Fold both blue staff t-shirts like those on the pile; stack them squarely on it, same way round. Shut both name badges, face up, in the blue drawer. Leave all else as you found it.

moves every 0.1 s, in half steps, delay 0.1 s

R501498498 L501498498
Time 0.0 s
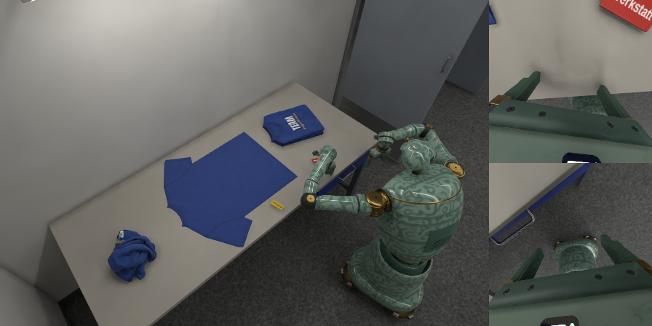C550 R691882563500600500593500537110e758839587 L605878534500600501593500538110e575842470

R501496498 L501496498
R501490498e504478495 L501490498e503488497
R501480498e506458492 L501480498e504476495
R501470496502500501500e508448488 L501470496502500501500e505466494
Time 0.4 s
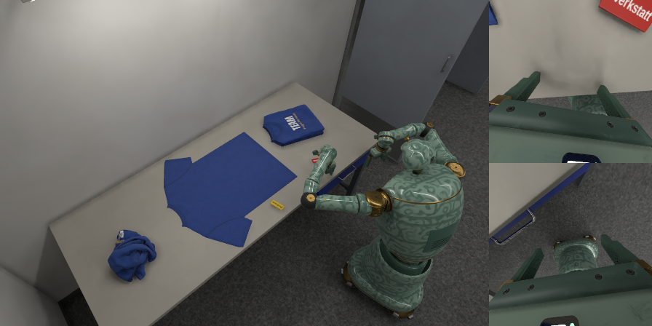C550 R691880563500600500593500537110e759834586 L605875534500600501593500537110e575839470

R501466498e509446484 L501464498e506460492
R500458500e510438479 L501456498e509452492
R501450498e508434478 L501450498e509448492
R501444496e507432477 L501446498e509444492
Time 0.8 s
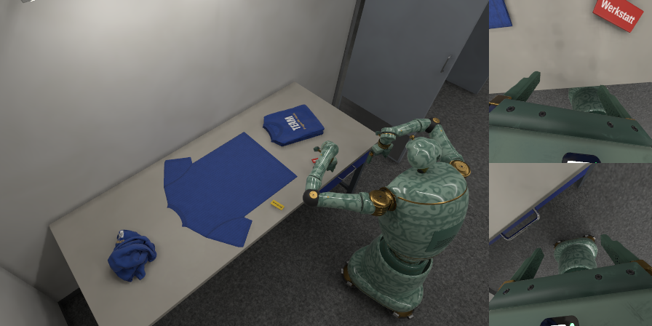C550 R691871563500600501593500537110e761820582 L605866533499600501593500537110e577829469

R501444498e505430478 L501444498e509442492
R501450498e507438480 L501450498e509448492
R501456498e504446480 L501456498e509454492
R500454500e504444480 L500454500502500501500e509452492
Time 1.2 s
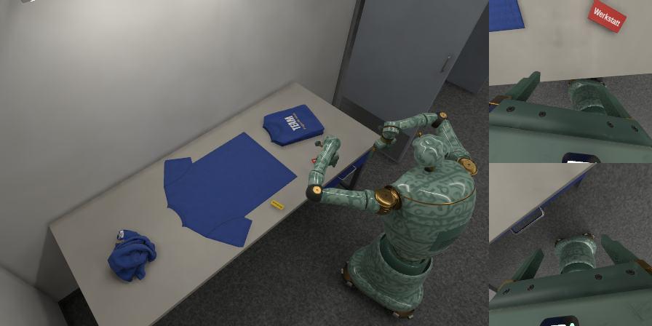C550 R691860562500600501593500537110e762807577 L605855533500600501593500538110e579818467

R500454500e504444480 L498454499e509450492
R501454498e504446480 L500454497e508452494
R501458498e503450481 L501458498e510454495
R501458498e503450481 L502458501e510452495
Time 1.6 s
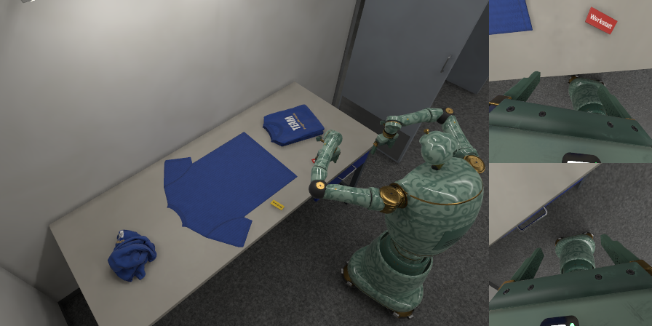C550 R692850562500600501593500537110e763795573 L605846533499600502593500537110e581807466

R500456500e503446481 L500454500e510450495
R500456500e501448483 L501456498e510454495
R501456498e501450483 L501458498e508454496
R500458500e500452484 L500460500e508456496
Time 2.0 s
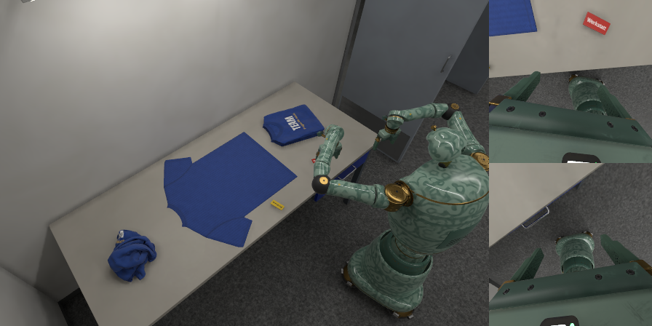C550 R692841562500600501593500537110e764784569 L605836533499600502593500537110e583797465

R500460500e500456484 L500460500e508458496
R501458498e500454484 L501458498e508454496
R501460498e500454484 L501458498e508456496
R500460500e500454484 L500458500e508456496
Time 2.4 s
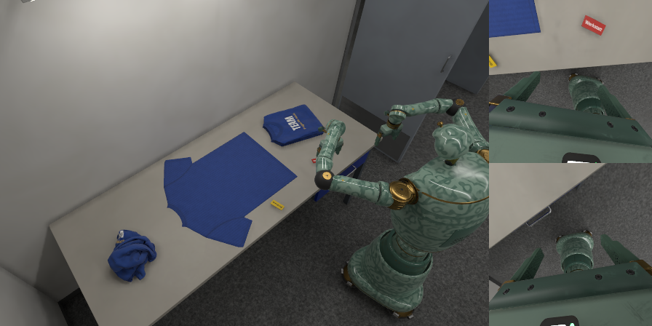C550 R692832562500600501593500537110e764774566 L605827533499600502593500538110e585787465

R500456500e500450484 L500456500e508452496
R501458498e499454486 L500460500e508454496
R500458500e499454486 L501458498e508454496
R500458500e499452486 L501458498498500499500e508454496
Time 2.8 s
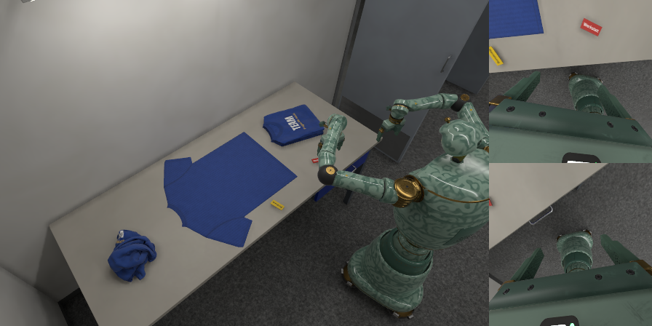C550 R691823563500600501593500537110e764763563 L605819534499600502593500537110e587777464

R501456498e499450486 L500456500e508452499
R500460500e499454486 L500460500e507456498
R500464500e499460489 L500462500e507460495
R500462500e499458489 L500462500e507458498
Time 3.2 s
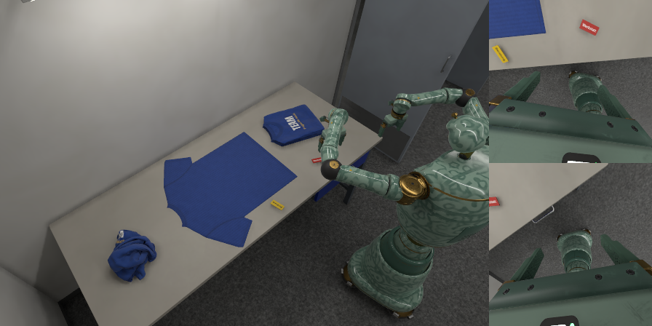C550 R691814563500600501593500537110e764753560 L605810534500600501593500537110e588767464

R500462500e498456487 L501464498e507456498
R501470498e496460489 L501470498e505462497
R500478500e496468492 L500476500e505468497
R500484500e497478495 L499484502e504478501
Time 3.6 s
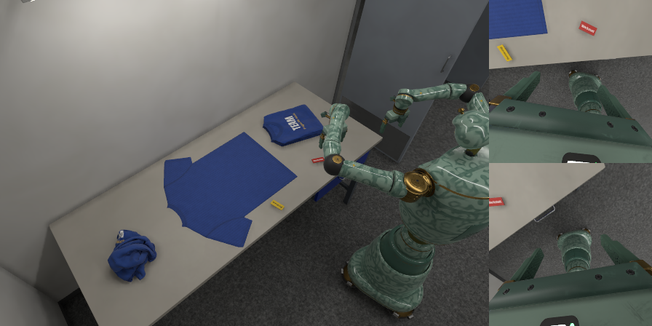C550 R691808563500600501593500537110e763745558 L605804534500600501593500538110e590759463

R500492500500500500500e497490497
Re498496499
hold
R501498498
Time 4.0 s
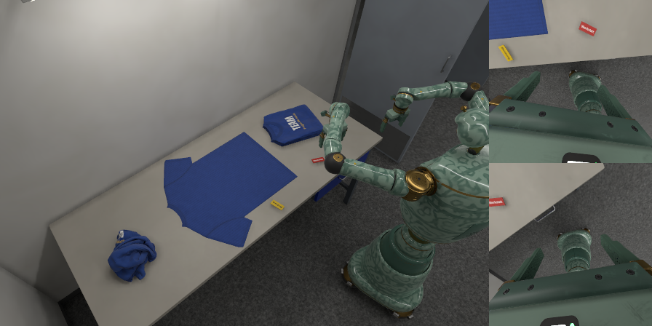C550 R691807563500600501593500537110e763743557 L605803534500600501593500537110e590758463

hold
L501498498 E501500
E516499
E545498
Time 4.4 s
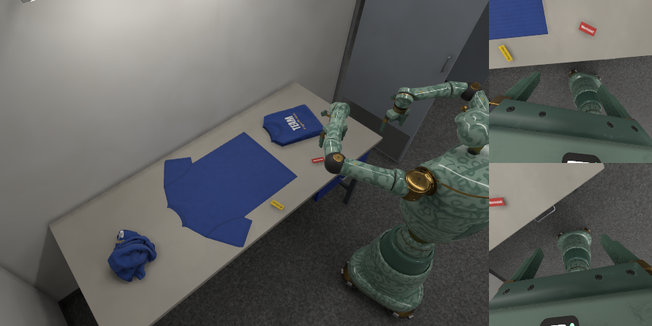C550 R691807563500600501593500537110e763743557 L605803534500600501593500537110e590758463

E578496
E604495
E612495
E601495
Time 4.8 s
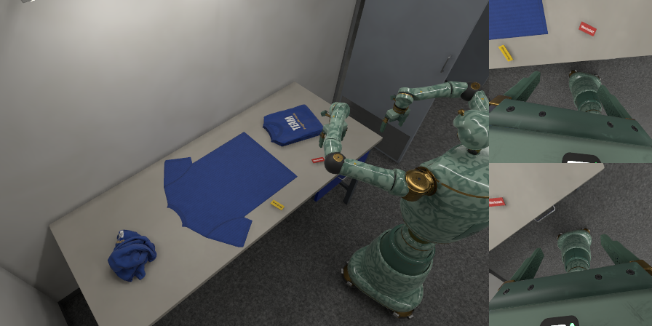C550 R691807563500600501593500537110e763743557 L605803534500600501593500538110e590758463

E571496
hold
hold
hold
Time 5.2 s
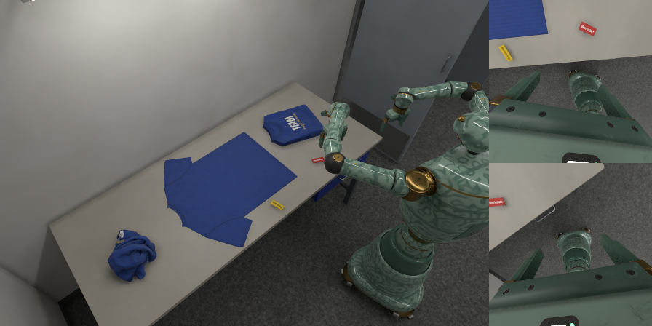C550 R691807563500600501593500537110e763743557 L605803534500600501593500538110e590758463

hold
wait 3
B500501500
B500504501
B501509502
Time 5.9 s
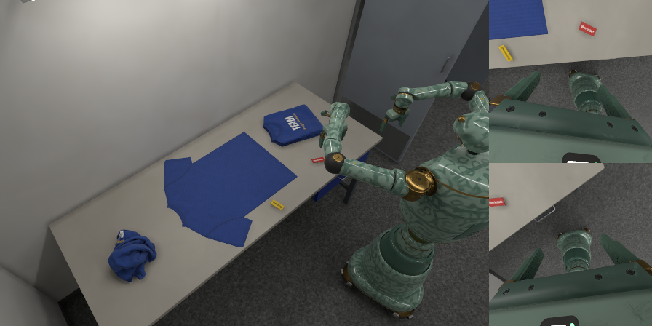C550 R691807563500600501593500537110e762743557 L605803534500600501593500538110e589758463

B501514504
B501519505
B501523505
R500498498 B502527506
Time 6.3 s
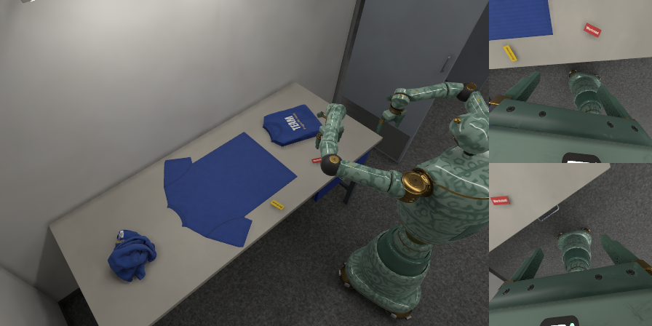C550 R683807560500600501592500538110e753743555 L597803530500600501592500539110e582758459

B502531508
B502535509
B502538509
B502542510
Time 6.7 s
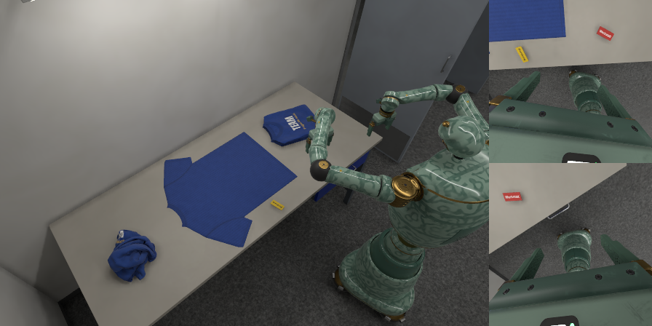C550 R667807555500600501591500541110e737743551 L582803523500600501591500541110e567758450

B502545511
B502549512
B503551512
B503553513
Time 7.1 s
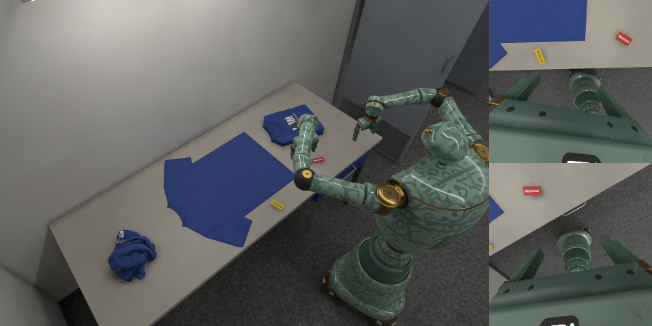C550 R645807546500600501590500544110e713743544 L561803511500600501590500544110e548758438

B503555514
B502557514
B503559514
B503560514
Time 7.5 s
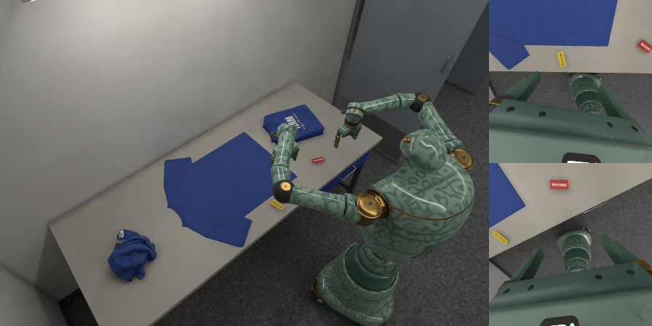C550 R618807535500600501588500547110e686743535 L535803496500600501588500548110e525758422

B503560514
B503560515
B503560515
B503560515
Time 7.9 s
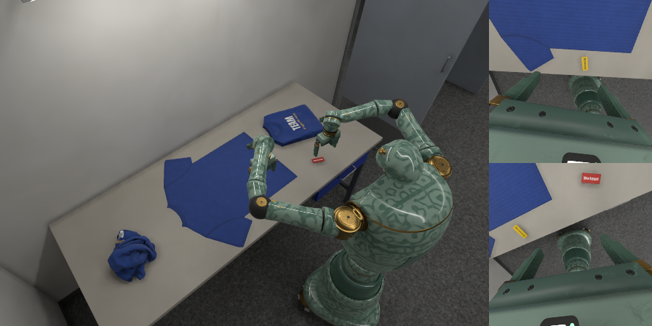C550 R589807521500600501586500551110e658743525 L508803479500600501586500551110e502758404

B503560514
B503558514
B503557514
B502555514
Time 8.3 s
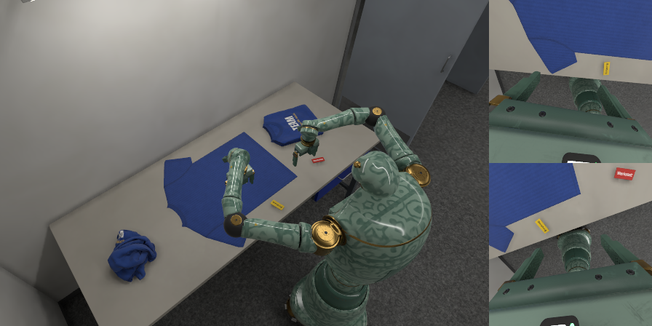C550 R562807506500600501584500555110e630743513 L483803461500600501583500555110e480758386

B502553513
B503551512
B503548511
B502545511
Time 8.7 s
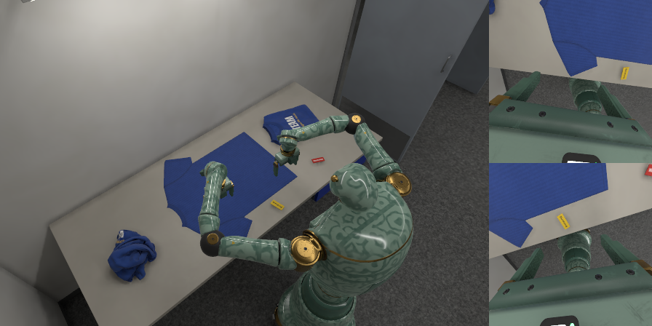C550 R538807492500600501581500558110e607743502 L461803443500600501581500558110e461758369

B502542510
B502538509
B502534509
B502531508
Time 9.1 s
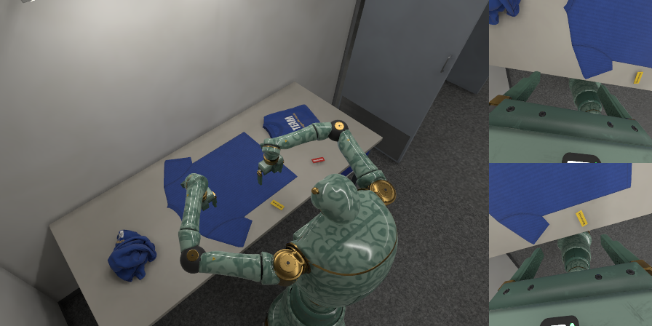C550 R520807481500600501580500560110e589743493 L445803430500600501579500561110e448758356

B501527506
B501522505
B501518505
B501514503
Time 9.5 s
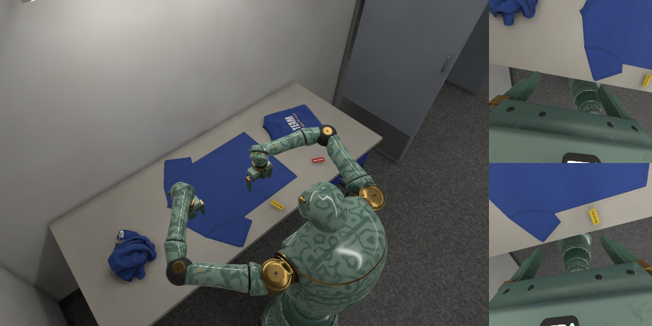C550 R509807473500600501579500562110e579743488 L435803421500600501578500562110e440758348

B501509502
hold
hold
hold
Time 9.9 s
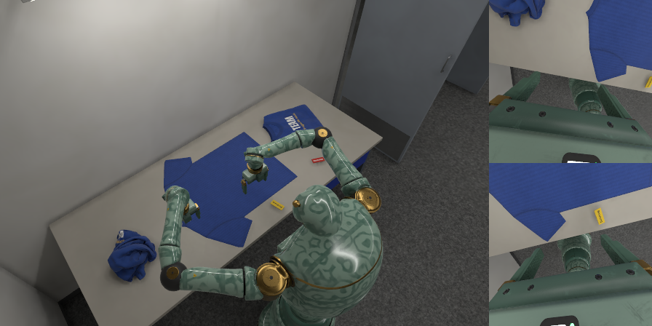C550 R506807471500600501578500562110e577743486 L432803418500600501578500563110e438758346

hold
hold
hold
hold
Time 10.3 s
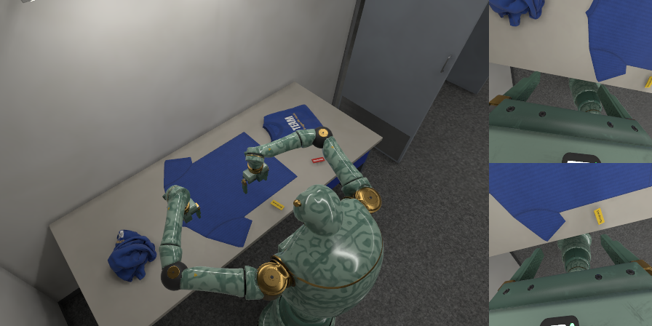C550 R506807471500600501578500562110e577743486 L432803419500600501578500563110e438758347

hold
E488500
E461500
E429500
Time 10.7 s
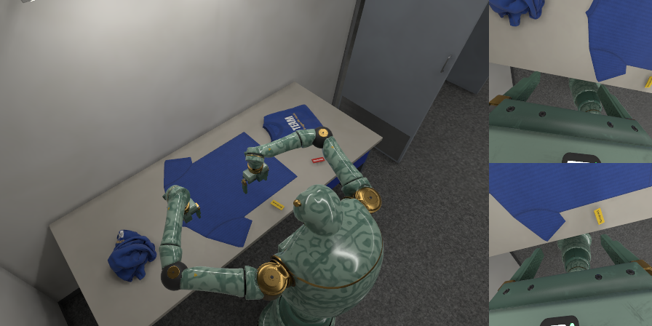C550 R506807471500600501578500562110e577743486 L432803419499600501578500563110e438758347

E406500
E402500
E419500
hold
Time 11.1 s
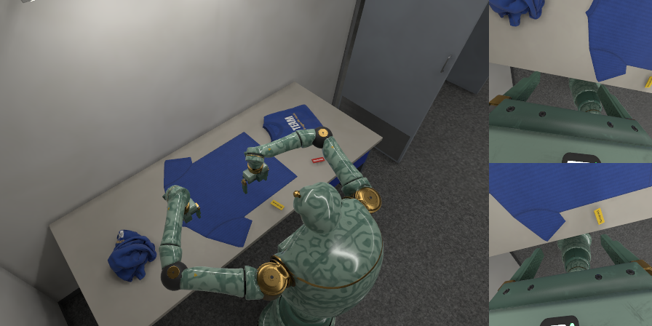C550 R506807471500600501578500562110e577743486 L432803419499600501578500563110e438758347

hold
hold
hold
hold
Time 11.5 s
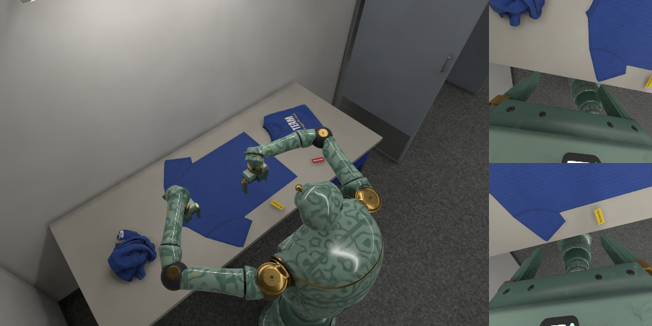C550 R506807471500600501578500562110e577743486 L432803419499600501578500563110e438758347

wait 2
E495505
E475523
E446551
E420575
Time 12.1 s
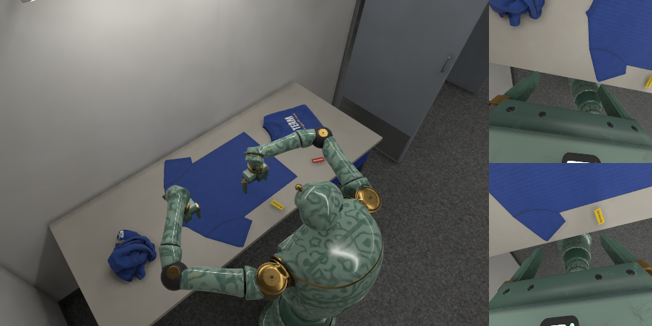C550 R506807471500600501578500562110e577743486 L432803419499600501578500563110e438758347

E412584
E426570
hold
hold
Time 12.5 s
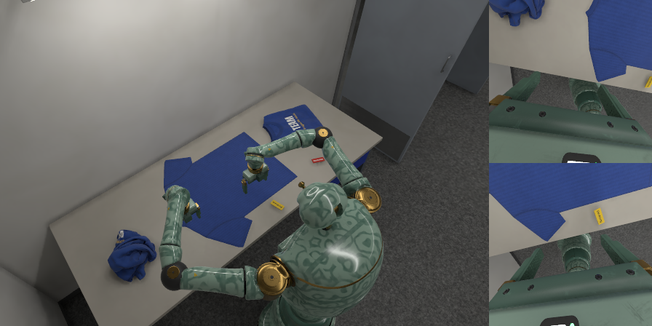C550 R506807471500600501578500562110e577743486 L432803419499600501578500563110e438758347

hold
hold
hold
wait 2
R500502500 L501502498
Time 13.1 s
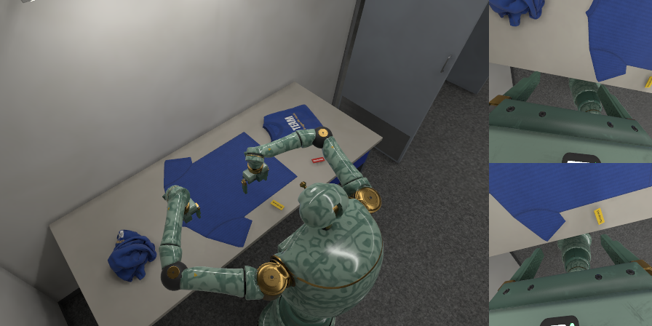C550 R506807471500600501578500562110e577743486 L432803419499600501578500563110e438758347

R500510500e499506502 L500510500e499508502
R500522500e497516503 L500522500e497518500
R500534500e498526506 L500534500e494528501
R500544500e497538507 L500542500e493540502
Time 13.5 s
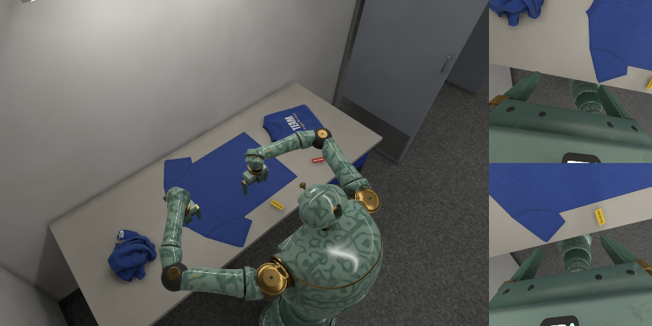C550 R506812471500600501578500562110e576747487 L432808419499600501578500563110e437762347

R500550500e497544510 L500550500e492546501
R500548500e496544512 L500550500e492546501
R501546498498500499500e496544512 L500546500498500499500e492544501
R501546498e496544512 L500546500e492546504
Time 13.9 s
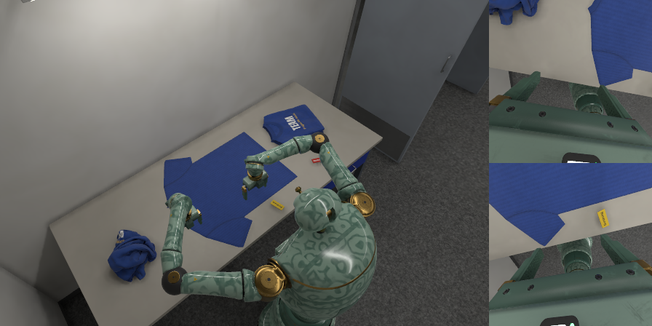C550 R506823471500600500578500562110e575757489 L432819419500600500578500563110e436772347

R502544501e496542512 L500544500e492544501
R500542500e497542513 L501542498e491544498
R501544498e497544513 L501544498e491546498
R501540498e497540513 L500540500e492544501
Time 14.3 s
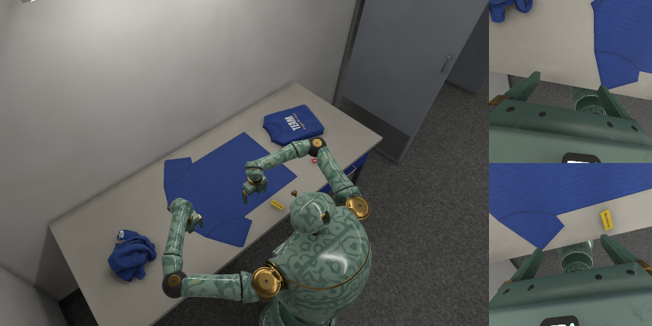C550 R506833472500600500578500562110e574766492 L432829419500600500578500563110e434782347

R500540500e496540512 L502540501e492540501
R501538498e496540512 L503538500e491540498
R501536498e497538513 L501538498e491540498
R501538498e497538513 L501538498e491542498
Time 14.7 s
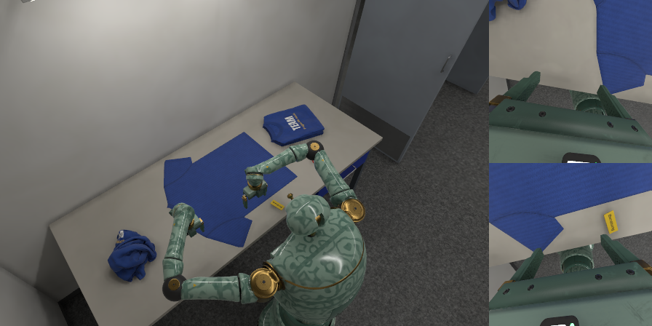C550 R506842472500600500578500562110e573775495 L432838419500600500578500563110e432790347

R501538498e496538512 L501536498e491540498
R500532500e496532512 L501530498e491536498
R501524498e497530513 L503526497502500501500e491536498
R503514497502500501500e500522510 L501516498e494526498
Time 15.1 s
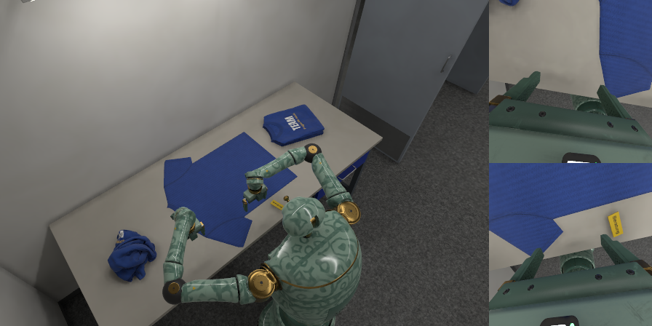C550 R506849471500600500578500562110e572782498 L432845419500600501578500563110e430799346

Re500506503 L501502498
hold
hold
hold
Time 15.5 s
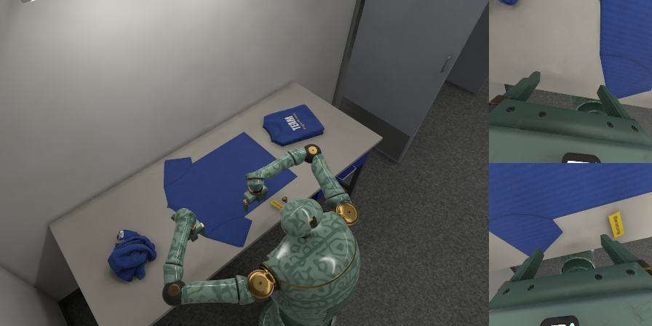C550 R506849471500600501578500562110e573783498 L432845418499600501578500563110e430800346

hold
E497496
E486477
E470450
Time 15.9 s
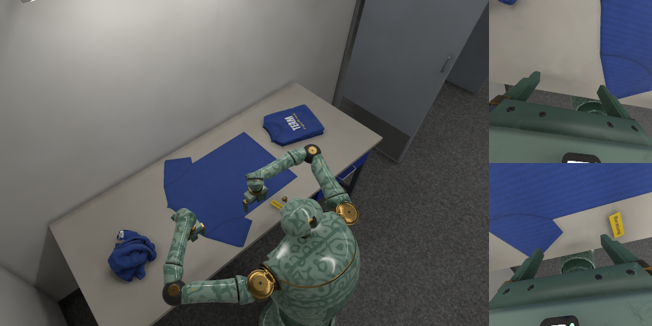C550 R506850471500600501578500562110e573783498 L432845419499600501578500563110e430800346

E458427
E456424
E468444
hold
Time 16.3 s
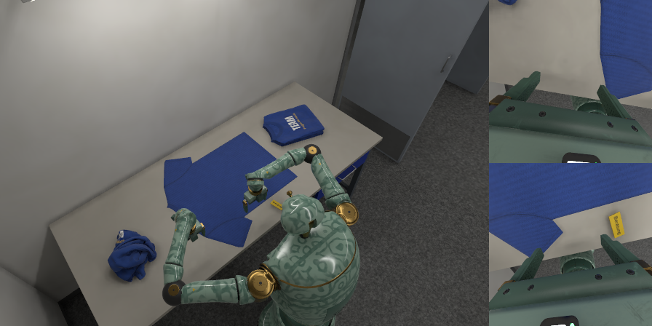C550 R506850471500600501578500562110e573783498 L432845419499600501578500563110e430800346

hold
hold
hold
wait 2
R512500513500516500497 L512500504500500500497
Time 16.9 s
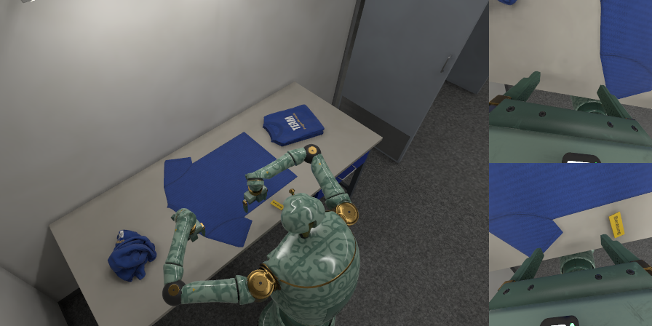C550 R506850471500600501578500562110e573783498 L432845419499600501578500563110e430800346

R521500524500532500500 L521500506500500500495
R526500529500536500497 L525500508
R525500526500536500495 L525502508500500500497
R523500525500538500500 L523504507
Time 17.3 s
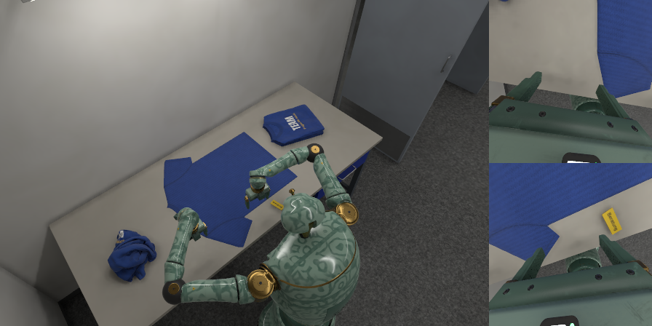C550 R510850476500600501590500544102e579784500 L436846420499600501578500563102e430799348

R525500526500538500497 L523504507500498500497
R525502526500536500500 L524502510
R524502528500536500497 L524502510500500500497
R524502528498538499500 L523504507
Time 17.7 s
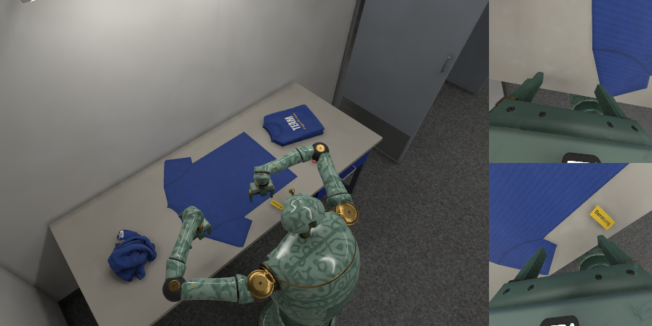C550 R516850482500600501599500517096e585785503 L441846422499600501577500563096e430799351

R523502525498538499500 L524506505
R523502525500536500500 L523506507
R523502525500536500495 L523504507498498499495
R522502527500538500500 L523504507
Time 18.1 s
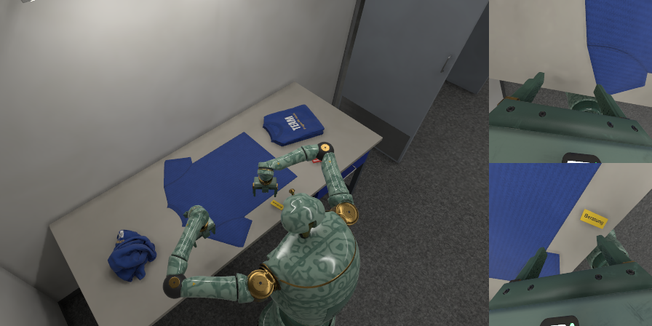C550 R521851488500600500599500489091e591786504 L446848424499600501578500563091e430799354

R522504527501538498497 L525506508501500498497
R525504526501536498500 L525508508
R523504525500536500500 L523506507500500500500
R523504525500536500500 L523506507
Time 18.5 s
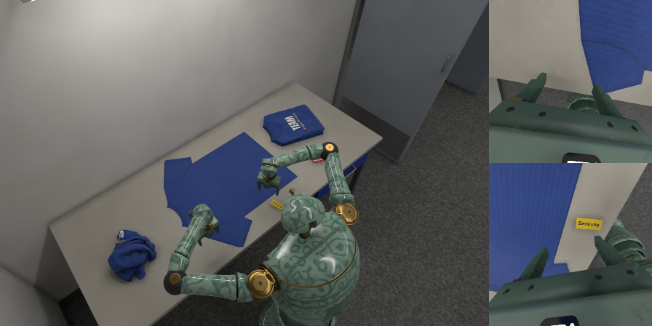C550 R525852494500600500592500461088e597788505 L451849426500600500577500564088e430799357

R523504525500536500495 L523506507500500500495
R523502525500538500500 L523506507
R523502525500538500497 L523506507500500500497
R523504525500536500500 L523508507
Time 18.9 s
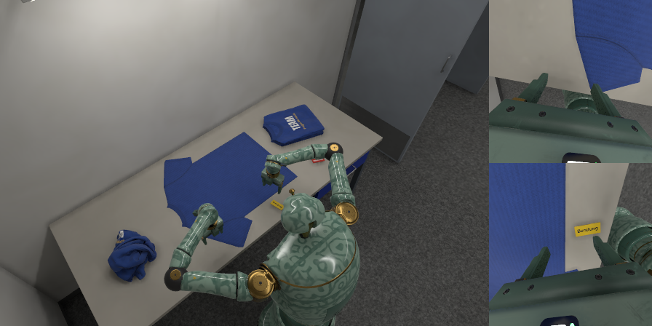C550 R530853499500600499578500437080e603790506 L456851427500600500577500564080e430799361

R523504525500536500500 L523508507
R522504527500536500500 L523508507500498500500
R521506524501538498496 L523508507500498500496
R521506524501538498500 L524508505
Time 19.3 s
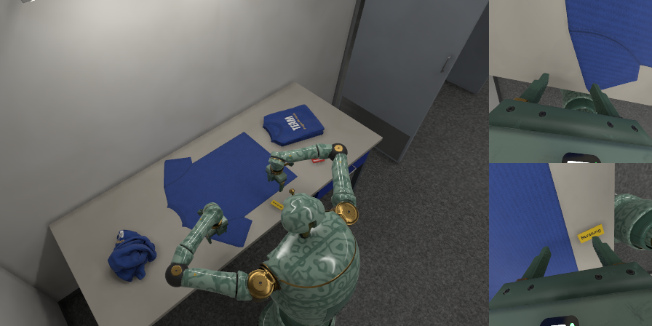C550 R535854505500600499558500418076e608792506 L461853429500600500577500564076e430799364

R521506524500536500500 L524508505
R523508525500536500500 L523510507
R523510525502536501497 L523510507500502500497
R521510524502538501500 L523512507
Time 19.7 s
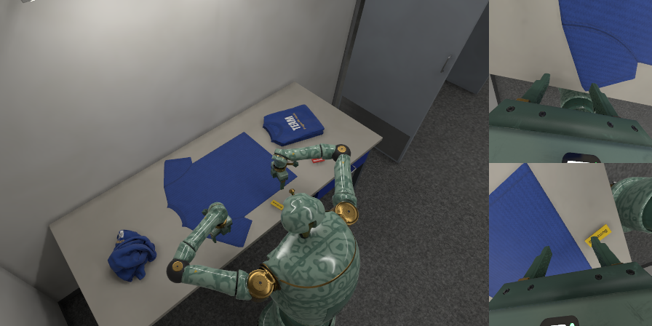C550 R540856511500600499532499405073e613794506 L466855431500600500577500564073e431800368

R521508524500538500500 L521512506
R521510524500536500500 L521512506
R521512524501536498496 L523512507501500498496
R521512524501536498500 L524512505
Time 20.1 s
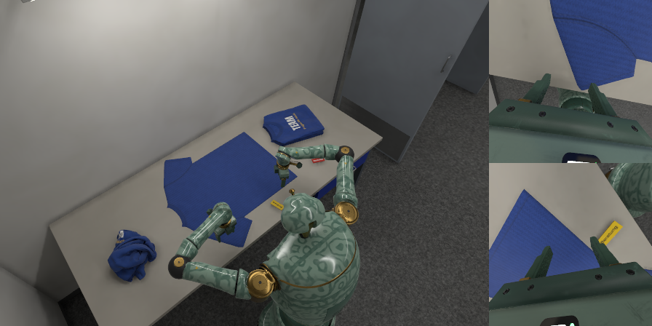C550 R545858516499600500505500400069e616796506 L470858433500600500577500564069e432801372

R521514524500536500500 L523514507500500500500
R522514522500538500500 L521514506
R522514522500538500496 L523514507500500500496
R521514524500536500500 L524516505
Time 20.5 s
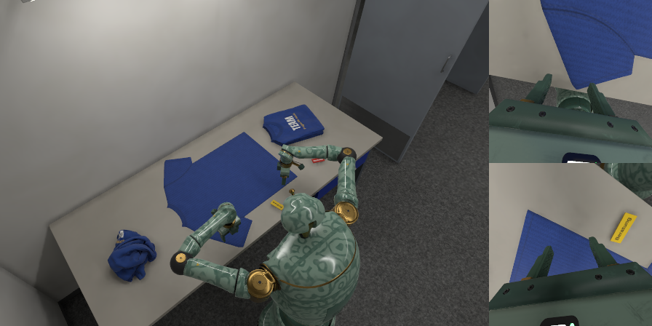C550 R549861521500600500476500403065e620799505 L475861434500600500577500564065e433802377

R521516524500536500500 L521516506
R522516522500538500500 L521516506
R520514523502538501497 L523516507500500500497
R521516524502536501500 L524516505
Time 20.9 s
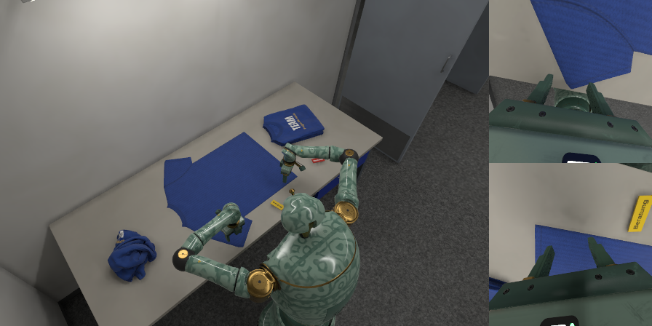C550 R554865527500600499450499413062e623801505 L480865436500600500577500564062e434804381

R521518524501536498500 L521516506
R520518522501536498500 L521518506
R519516521500534500500 L520516505
R513508513500522500500 L513510502
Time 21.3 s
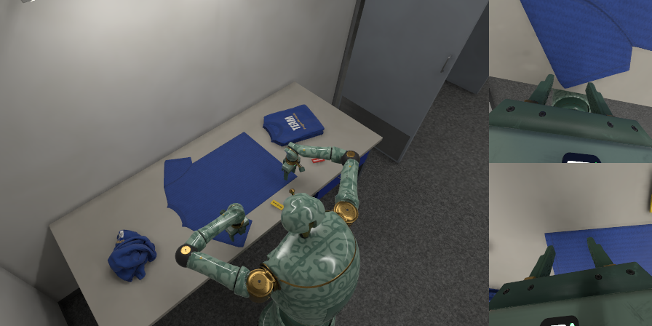C550 R558869532500600500429500430062e625804504 L485869437500600499577500564062e436806386

R505502503500508500497 L506502501502500501497
R501498498500500500497 L501500498502500501497e498508499
Re500494500
hold
